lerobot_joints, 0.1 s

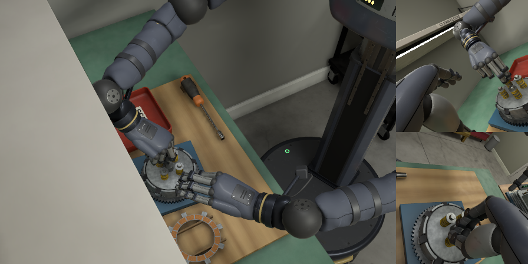R joints 53 32 -44 51 88 -94 -99, 569 -262 114, 0 0 -100, -30 95 0, 0, tips 28 43 122, 23 54 124, 6 57 124, -11 42 56, -22 42 51. L joints 45 10 -46 63 103 -45 -71, 610 -90 185, 15 -60 -78, -19 76 -62, 96, tips 15 12 123, 21 -106 124, 4 -106 125, -13 -107 122, -28 -104 102. Torso joints 859. Base. Camera 999 203 1117, -44 -36 -82, -63 78 0
{"right_j1.pos": 52.6, "right_j2.pos": 31.6, "right_j3.pos": -44.1, "right_j4.pos": 51.4, "right_j5.pos": 88.2, "right_j6.pos": -93.7, "right_j7.pos": -99.4, "right_grip.pos": 0, "right_thumb_x.pos": 27.8, "right_thumb_y.pos": 43.4, "right_thumb_z.pos": 121.8, "right_index_x.pos": 23.4, "right_index_y.pos": 53.7, "right_index_z.pos": 124.1, "right_middle_x.pos": 6.0, "right_middle_y.pos": 56.5, "right_middle_z.pos": 123.9, "right_ring_x.pos": -10.5, "right_ring_y.pos": 42.3, "right_ring_z.pos": 56.2, "right_little_x.pos": -22.3, "right_little_y.pos": 41.6, "right_little_z.pos": 50.8, "left_j1.pos": 44.8, "left_j2.pos": 10.4, "left_j3.pos": -46.2, "left_j4.pos": 63.2, "left_j5.pos": 103.5, "left_j6.pos": -45.3, "left_j7.pos": -71.4, "left_grip.pos": 100, "left_thumb_x.pos": 15.1, "left_thumb_y.pos": 12.0, "left_thumb_z.pos": 123.1, "left_index_x.pos": 21.1, "left_index_y.pos": -105.7, "left_index_z.pos": 124.2, "left_middle_x.pos": 4.0, "left_middle_y.pos": -106.2, "left_middle_z.pos": 125.3, "left_ring_x.pos": -12.5, "left_ring_y.pos": -106.9, "left_ring_z.pos": 121.5, "left_little_x.pos": -28.1, "left_little_y.pos": -104.4, "left_little_z.pos": 102.2, "t1.pos": 858.9, "forward.pos": 0.0, "left.pos": 0.0, "turn_left.pos": 0.0}

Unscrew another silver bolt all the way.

{"right_j1.pos": 54.7, "right_j2.pos": 30.0, "right_j3.pos": -45.2, "right_j4.pos": 47.6, "right_j5.pos": 87.6, "right_j6.pos": -96.2, "right_j7.pos": -104.4, "right_grip.pos": 0, "right_thumb_x.pos": 15.8, "right_thumb_y.pos": 42.4, "right_thumb_z.pos": 121.8, "right_index_x.pos": 23.4, "right_index_y.pos": 51.7, "right_index_z.pos": 124.1, "right_middle_x.pos": 6.0, "right_middle_y.pos": 54.7, "right_middle_z.pos": 123.9, "right_ring_x.pos": -10.5, "right_ring_y.pos": 42.4, "right_ring_z.pos": 57.2, "right_little_x.pos": -21.3, "right_little_y.pos": 41.6, "right_little_z.pos": 52.8, "left_j1.pos": 45.0, "left_j2.pos": 10.2, "left_j3.pos": -46.2, "left_j4.pos": 62.8, "left_j5.pos": 103.5, "left_j6.pos": -45.4, "left_j7.pos": -71.6, "left_grip.pos": 100, "left_thumb_x.pos": 15.1, "left_thumb_y.pos": 12.0, "left_thumb_z.pos": 123.1, "left_index_x.pos": 21.1, "left_index_y.pos": -105.7, "left_index_z.pos": 124.2, "left_middle_x.pos": 4.0, "left_middle_y.pos": -106.2, "left_middle_z.pos": 125.3, "left_ring_x.pos": -12.5, "left_ring_y.pos": -106.9, "left_ring_z.pos": 121.5, "left_little_x.pos": -28.1, "left_little_y.pos": -104.4, "left_little_z.pos": 102.2, "t1.pos": 859.0, "forward.pos": 0.3, "left.pos": 0.0, "turn_left.pos": 0.0}
